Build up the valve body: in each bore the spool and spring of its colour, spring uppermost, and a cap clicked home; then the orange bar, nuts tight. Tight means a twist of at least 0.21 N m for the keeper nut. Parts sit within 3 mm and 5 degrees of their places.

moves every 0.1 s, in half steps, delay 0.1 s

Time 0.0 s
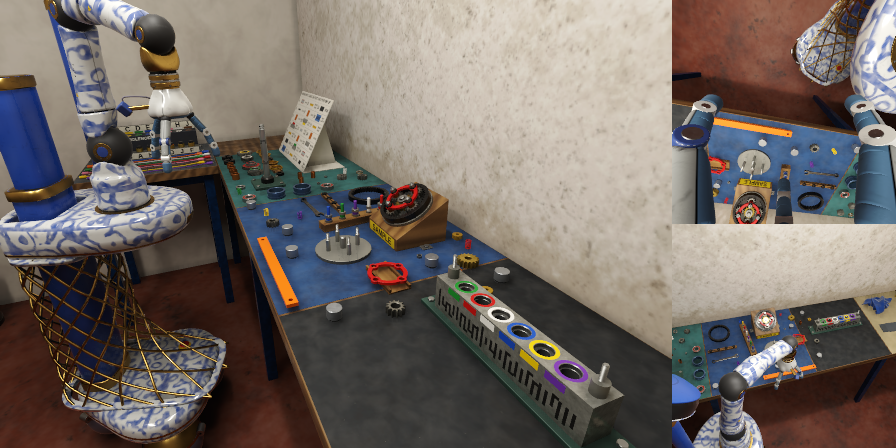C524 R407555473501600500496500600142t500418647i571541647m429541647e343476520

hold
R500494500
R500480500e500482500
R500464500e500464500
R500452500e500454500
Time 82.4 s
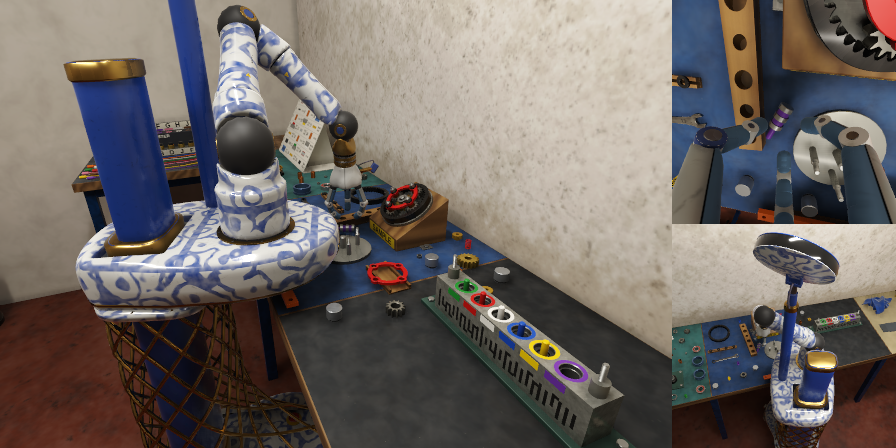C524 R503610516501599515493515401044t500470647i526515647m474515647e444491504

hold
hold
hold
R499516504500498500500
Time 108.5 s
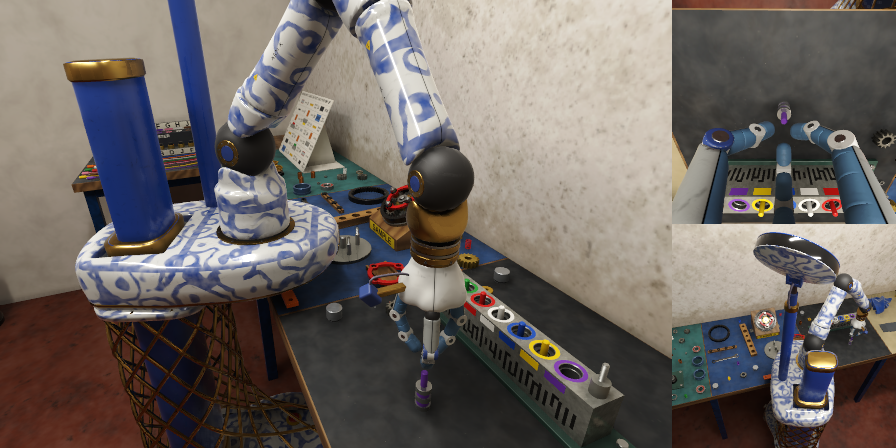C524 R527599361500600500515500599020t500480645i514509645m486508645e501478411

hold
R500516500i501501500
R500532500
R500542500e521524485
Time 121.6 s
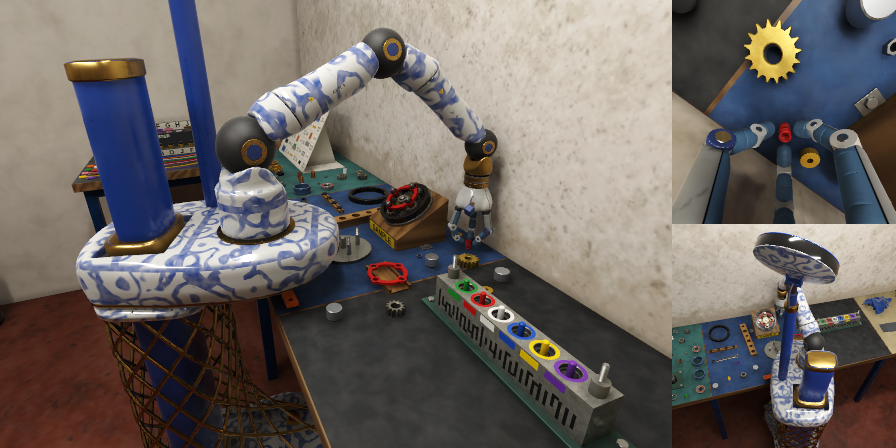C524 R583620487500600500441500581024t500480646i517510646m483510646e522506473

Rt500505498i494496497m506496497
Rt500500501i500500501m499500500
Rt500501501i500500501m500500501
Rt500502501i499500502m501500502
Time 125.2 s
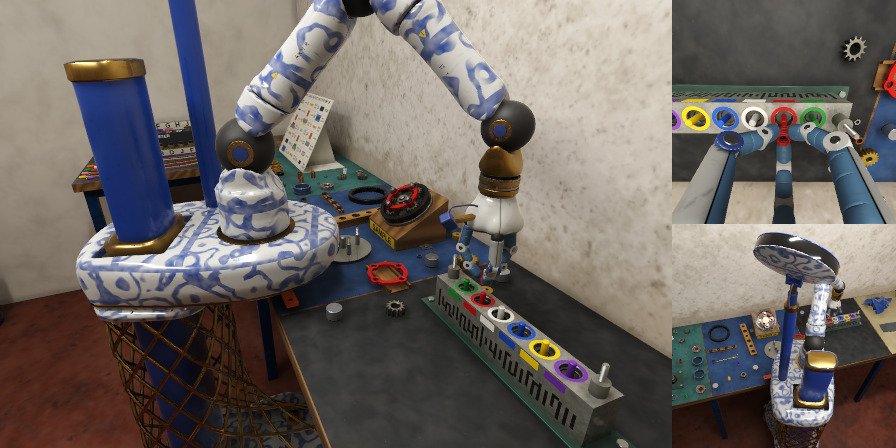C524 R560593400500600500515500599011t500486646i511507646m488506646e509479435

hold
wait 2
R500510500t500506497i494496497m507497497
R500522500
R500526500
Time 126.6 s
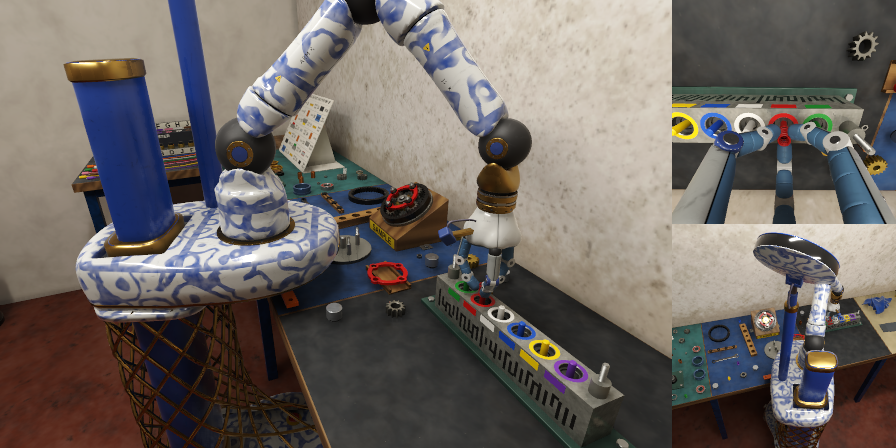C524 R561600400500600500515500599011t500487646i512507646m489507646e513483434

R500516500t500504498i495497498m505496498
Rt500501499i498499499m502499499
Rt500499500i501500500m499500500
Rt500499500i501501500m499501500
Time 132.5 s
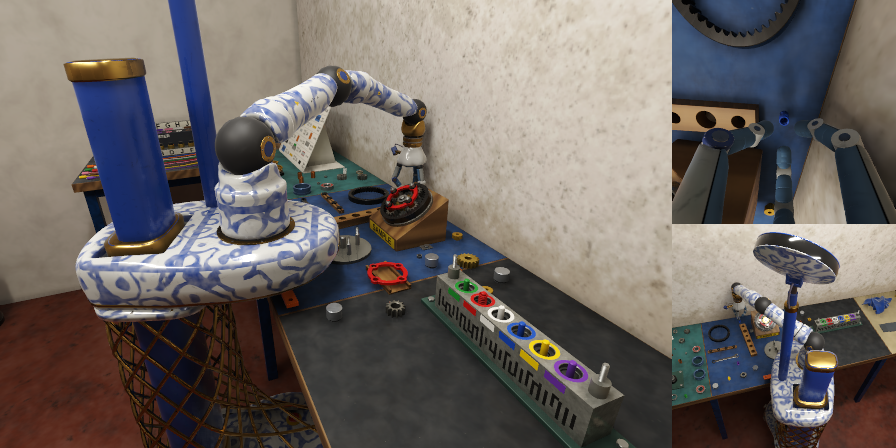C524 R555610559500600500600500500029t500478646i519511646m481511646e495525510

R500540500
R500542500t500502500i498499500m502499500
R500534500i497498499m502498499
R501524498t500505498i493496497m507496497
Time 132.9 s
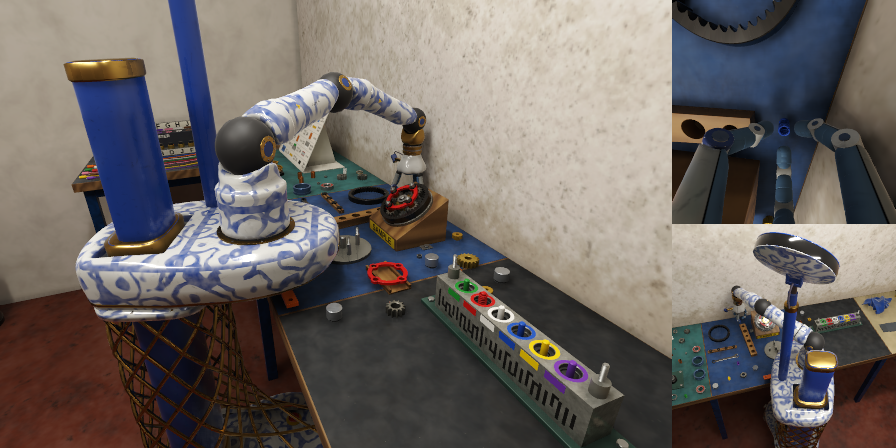C524 R555618559500600500600500500027t500479646i519511646m481511646e496530511

R500512500t500499500i499500500m501500500
Rt500502499i497498499m503498499
Rt500499502i502501502m498501502
Rt500501500i499499500m501500500
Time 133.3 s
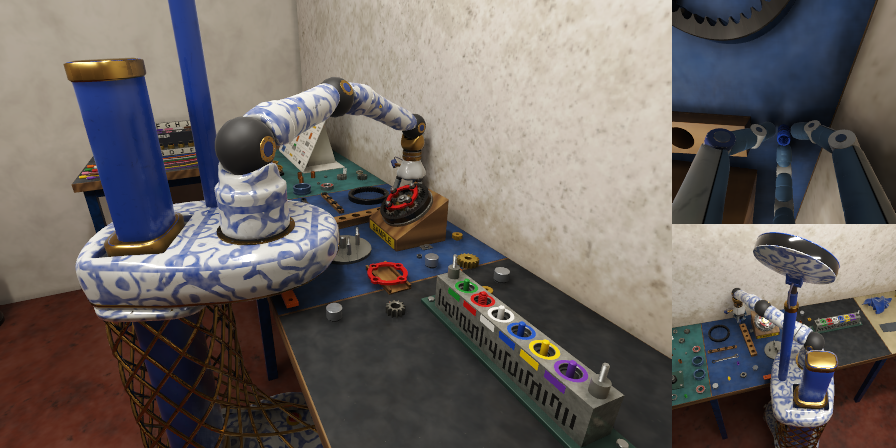C524 R556621560500600500600500500021t500481646i515509646m484509646e497531511

Rt500504499i495497498m505497498
Rt500503501i497498501m503498501
Rt500503501i498499501
Rt500503501i499500502m501499502
Rt500503499i498499499m502499499
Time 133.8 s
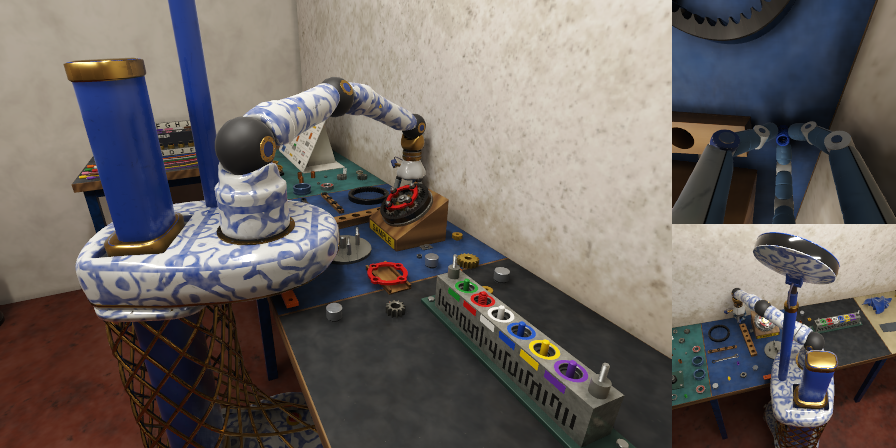C524 R556621560500600500600500500015t500484647i513507646m487507647e497531511

Rt500506497i493496496m507496496
Rt500508496i490494494m510494494
hold
Ri492495496m508495496
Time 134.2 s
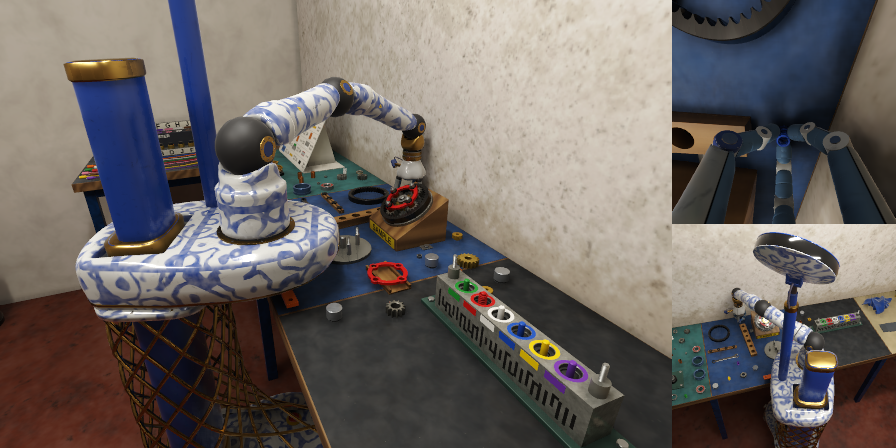C524 R556621560500600500600500500011t500486646i511507645m489507646e497531511

hold
hold
R500476500t500506497
R500450500
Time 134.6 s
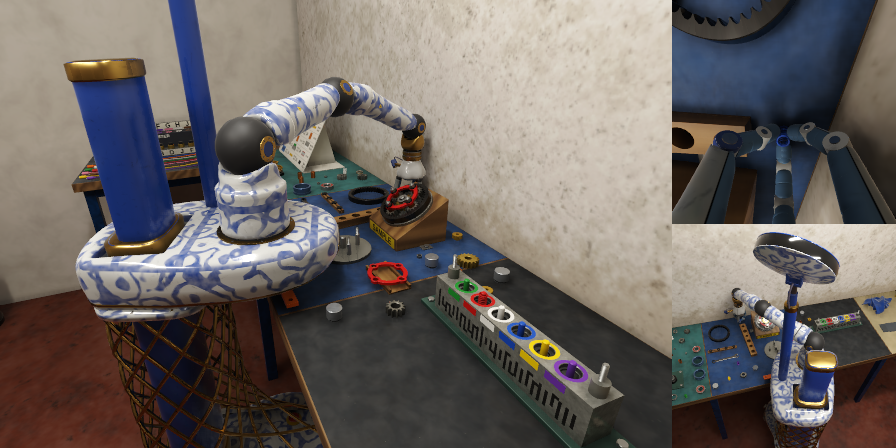C524 R555621560500600500600500500011t500486646i511507646m489507646e496530511

R501428498500494500500
R501424496498488499500i493496497m507496497
R501438498500488500500
R499456498500492500500
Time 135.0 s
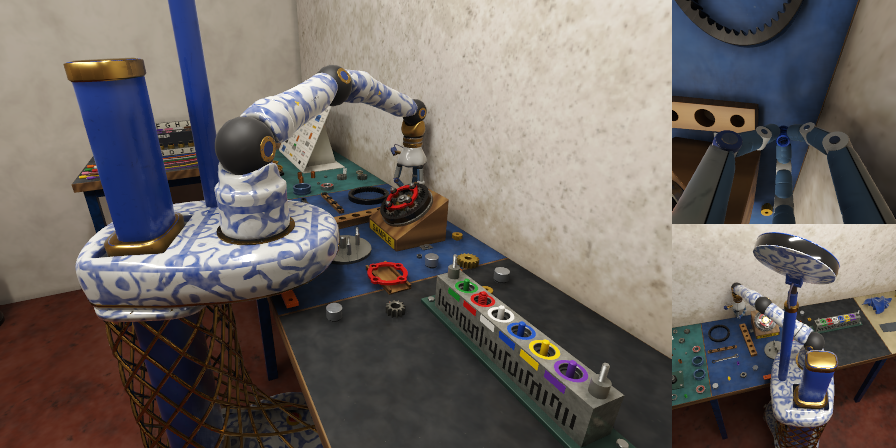C524 R556606559501600500600499506011t500486646i511507646m488507646e495521509

R501456490499492502500t500505498
R502448484499490502500
R502450478500488500500
R502460471498488499500e485466494
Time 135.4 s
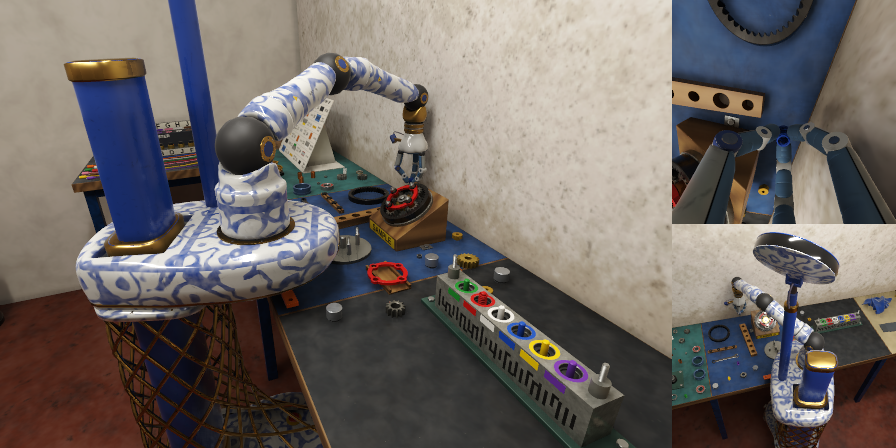C524 R556597557500600501599500512011t500486646i511507646m488507646e494514507

R502468469498490499500
R503472468500492500500
R503470457500490500500
R504466449500488500500
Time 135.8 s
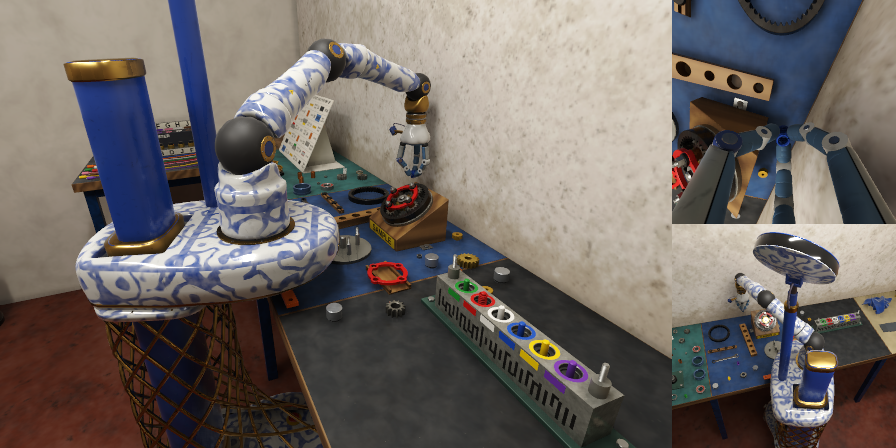C524 R556590550500600501598500519011t500486646i511507646m488507646e491506505

R504472455498490499500
R503482466498492501500
R503484459498492501500
R504478449500490500500
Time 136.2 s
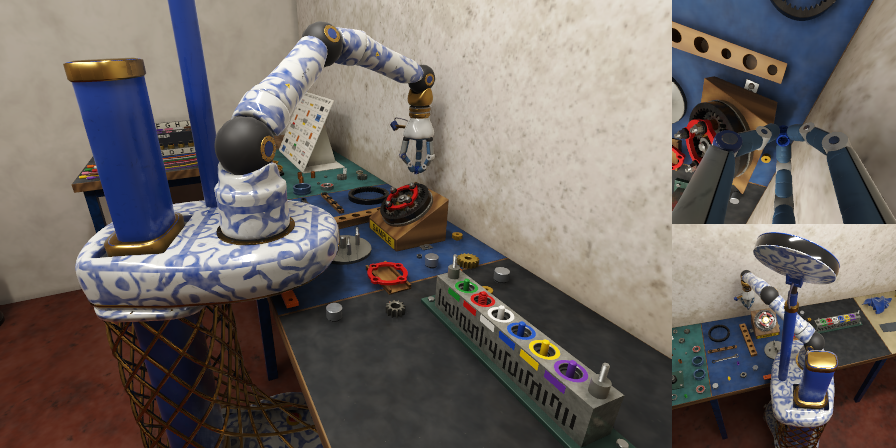C524 R557585541500600500596500526011t500486646i511507646m488506646e490499501

R502480453500490500500i494495496
R502486461500492500500
R506490456498490499500
R506490441498488499500
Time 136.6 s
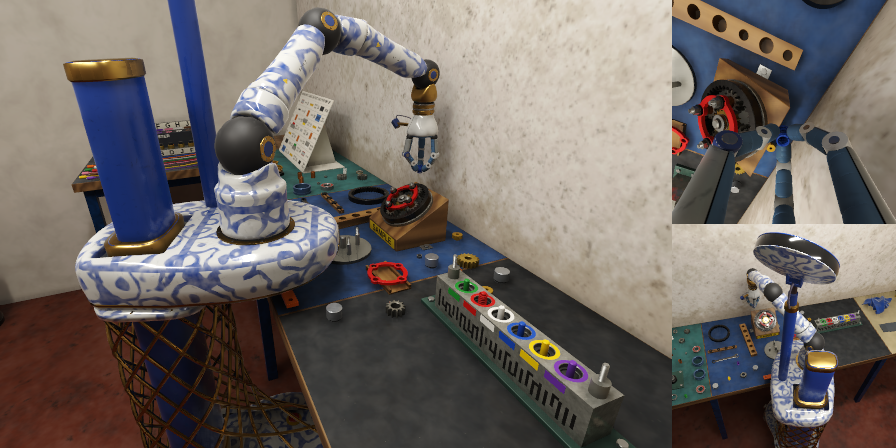C524 R557582533500600500595500532011t500486646i511506646m489506646e489494497

R505492427499486502500
R507496423499484502500e500472471
R504498439500488500500
R503498459500492500500
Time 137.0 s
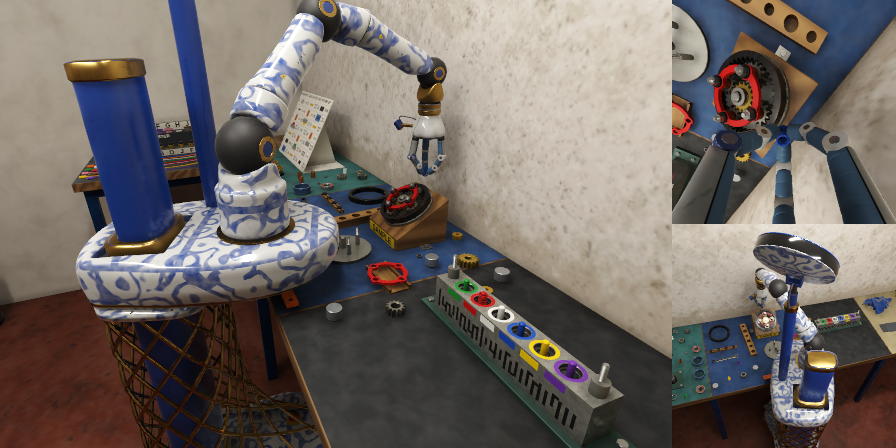C524 R559581517500600500591500542011t500486646i511506646m489506646e489486490

R501498480
hold
R500500500498500499500
Rt500506497i494496497m506495496
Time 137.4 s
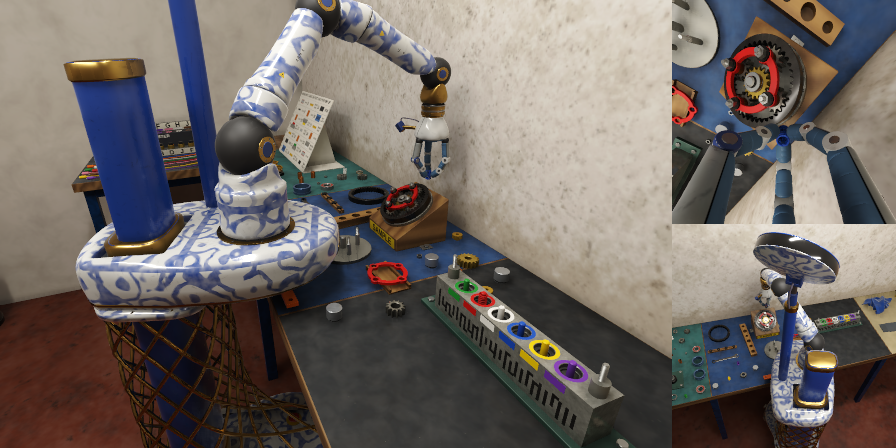C524 R559581513500600500590500545011t500486646i511506646m489506646e489485489

R499500496
R501500473500496500500
R505498445500488500500
R507498405500480500500
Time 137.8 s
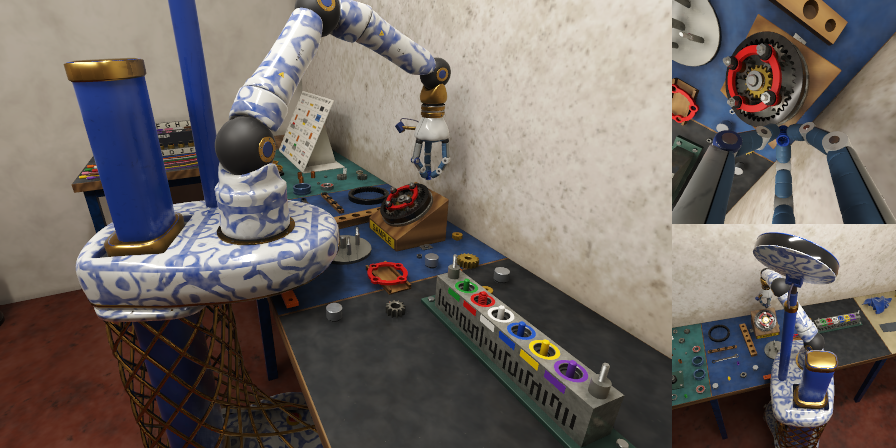C524 R559581510500600500588500547011t500486646i511506646m489506646e490484486

R511500370500474500500
R512502344499470502500e518468434
R513504331499466502500e522474434
R514506326500464500500e526480428
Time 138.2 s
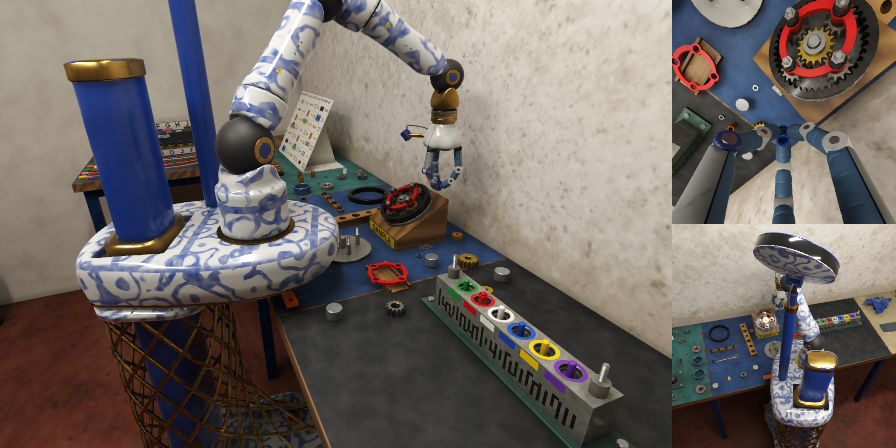C524 R561581482500600500578500563011t500486646i511506646m489506646e493477473

R515506324500464500500e531486425
R514506326500466500500e534494428
R512506325498466501500
R514506326498464499500
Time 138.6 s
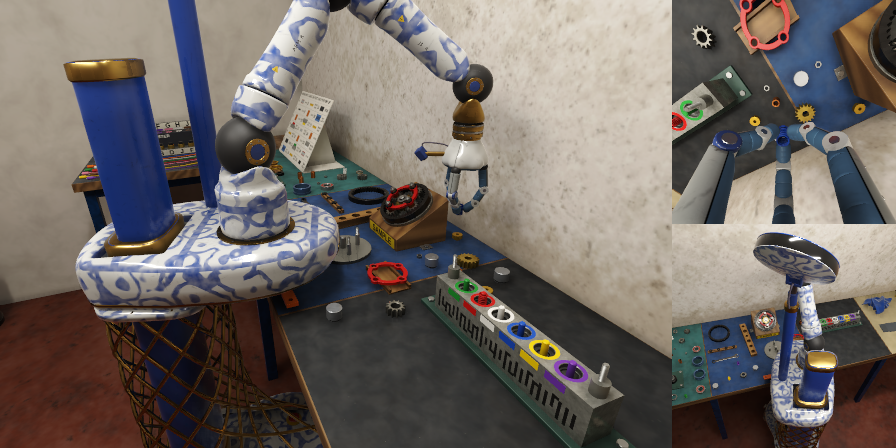C524 R564583450500600501562499579011t500486646i511506646m489506646e498475461

R515506324498464499500
R514508328500464500500e544522421
R513508330500466500500e544530421
R514506342498468499500
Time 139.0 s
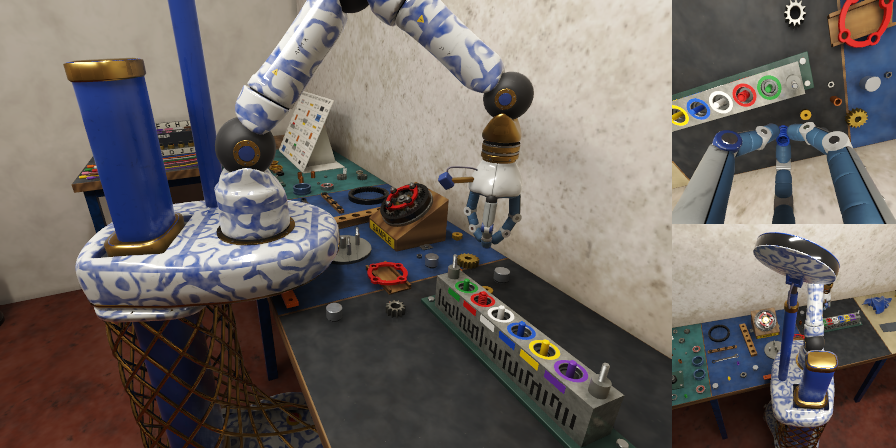C524 R567584409500600501537499593011t500486646i511506646m489506646e509479440

R511508362498472499500
R509518392498476499500
R506532425499482498500
R505536460499490498500
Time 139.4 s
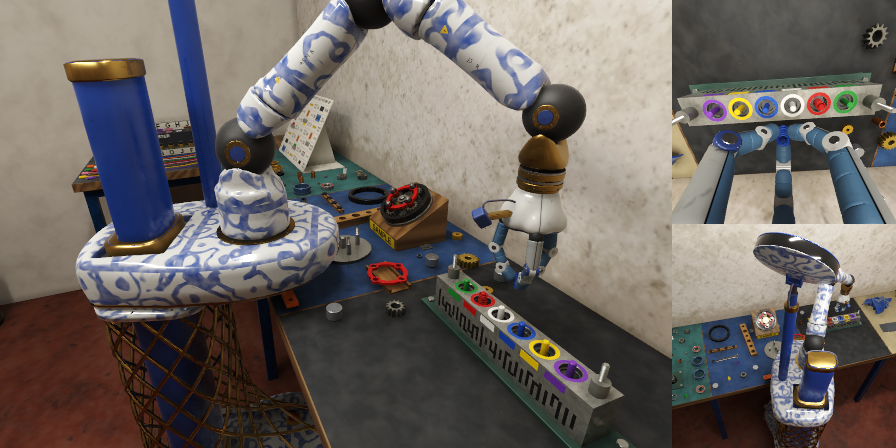C524 R569587382499600500519500598011t500486646i511506646m489506646e515486426

R502532484
R501520498500498500500
R499508502
hold
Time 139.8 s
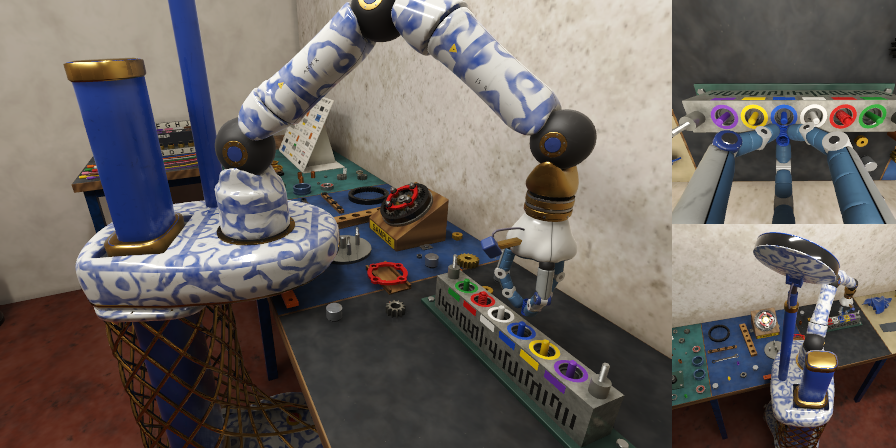C524 R570593378500600500515500599011t500486646i511506646m489506646e517489423

hold
hold
R496508499m506496497
R494516498
R494518498
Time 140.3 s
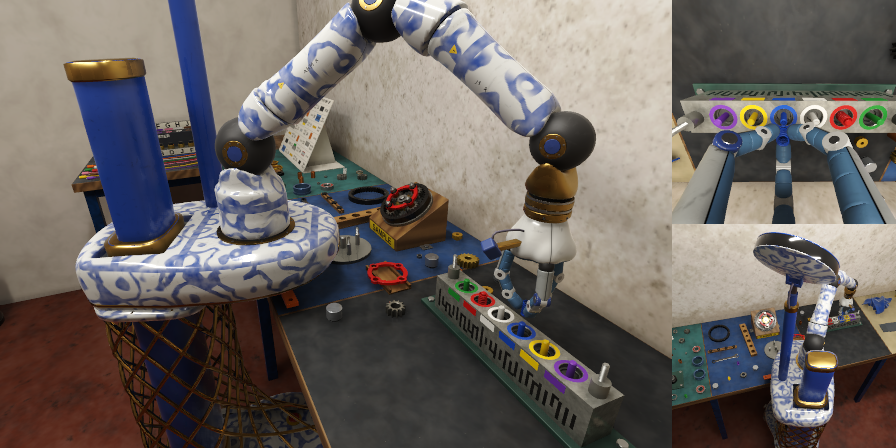C524 R569594378500600500515500599011t500486646i511506646m489506646e517489423

R498518499
R500518500
R500516500
hold
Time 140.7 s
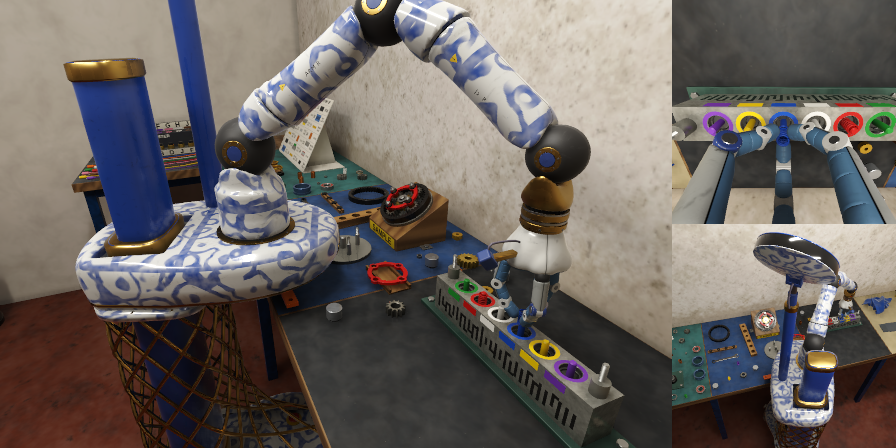C524 R569598378500600500515500599011t500486646i511506646m488506646e518491422

R499504502
hold
R500500500
R498500499
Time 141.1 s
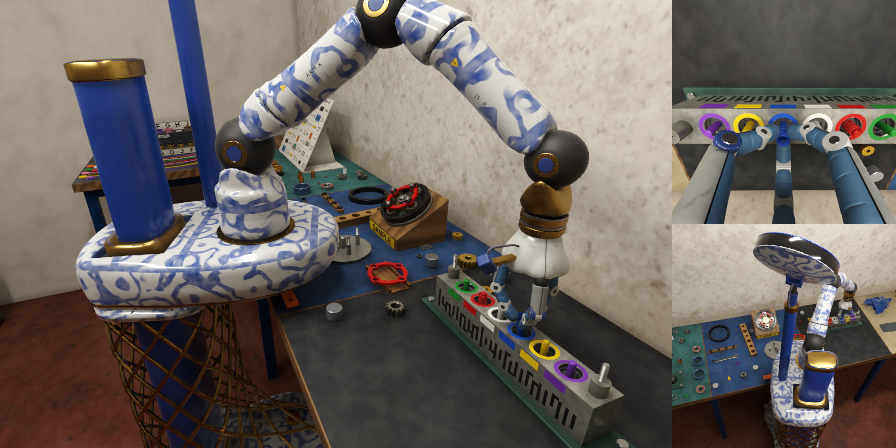C524 R569599378500600500515500599011t500486646i511506646m488506646e519491422

R498508499
R500518500
R500520500e509512505
R500514500t500505498i495497498m504497498
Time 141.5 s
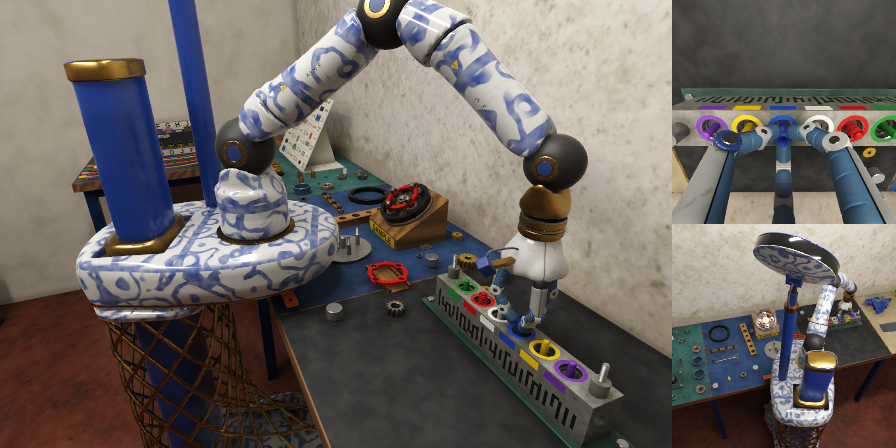C524 R569601378500600500515500599011t500486646i511506646m488506646e520493422

R500508500t500502499i498499499m502499499
Rt500499500i501500500m499500500
Rt500498500i501500500m499500500
Rt500497501i502500500m498500500
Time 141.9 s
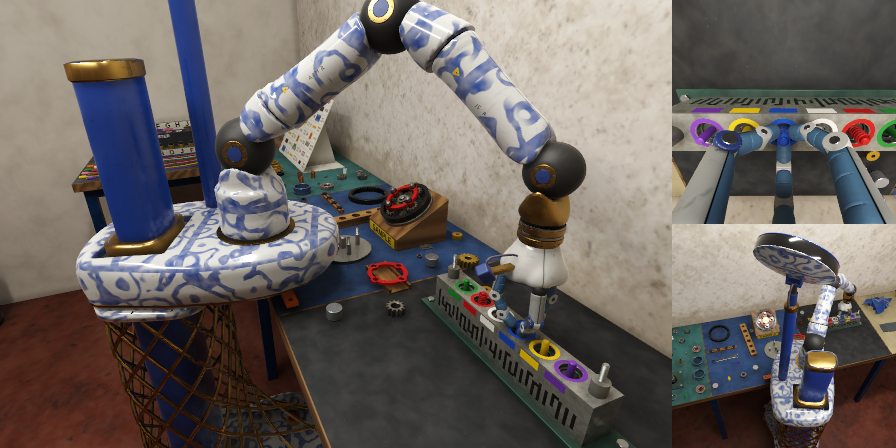C524 R569603378500600500515500599013t500486646i512507646m487507646e520493422

R498500499t500496501i502501500m498501500
Ri503501500
hold
Rt500497500
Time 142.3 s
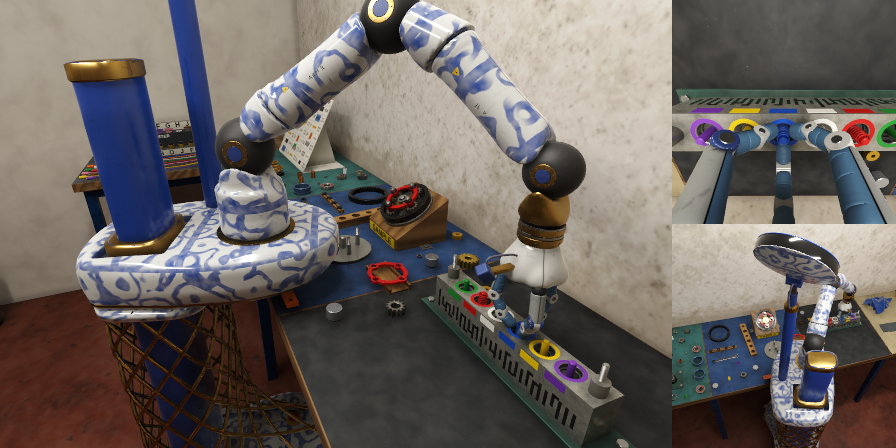C524 R569602378500600500515500599017t500483646i514508646m485508646e520493422

Rt500497500
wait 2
Ri499500500
R500498500t500498501i501501500m498501500
R499478504
R497454512t500497500i504502500m496502500
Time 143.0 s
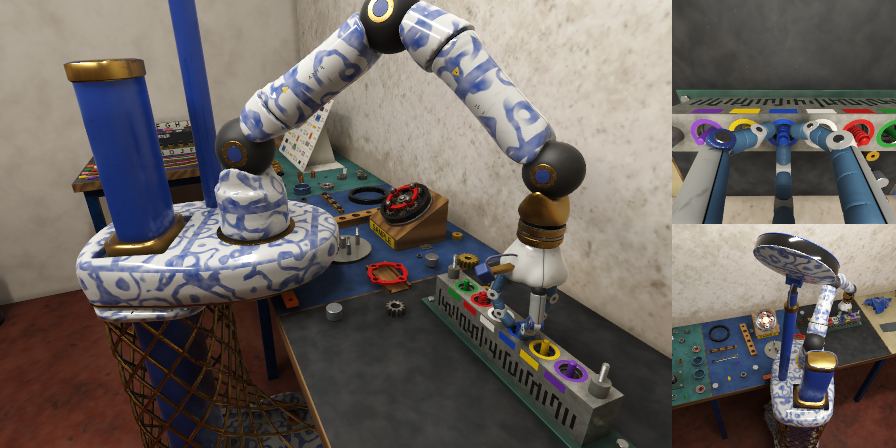C524 R569601379500600500515500599021t500479646i515509646m484508646e519492423

R488444536i504502500m497502500
R480448567t500499500m497502500
R469460599
R462468616
